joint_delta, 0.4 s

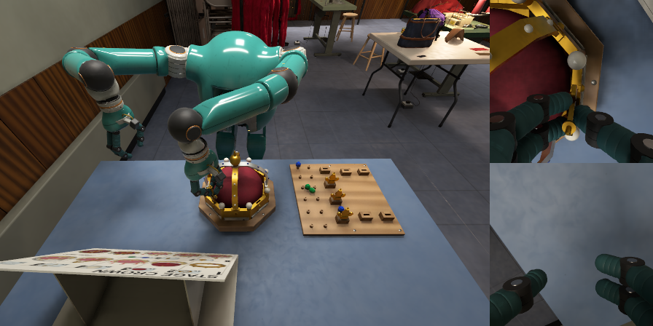R joints 109 80 -66 104 103 -98 71, 495 -270 972, -1 0 -100, 94 -34 -1, 40, tips 0 -29 145, 12 28 146, -12 28 146. L joints 125 23 -84 43 -76 98 7, 606 6 932, -9 7 -99, 78 -62 -12, 0, tips 0 9 145, 12 -7 147, -12 -8 147. Torso joints 394. Base. Camera 988 157 1421, -71 -10 -70, -12 99 -2

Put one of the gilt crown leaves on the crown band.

R500500500500500500500501t500500500i500500500m500500500 L493501496509496492509500t500490496i500507496m500507496
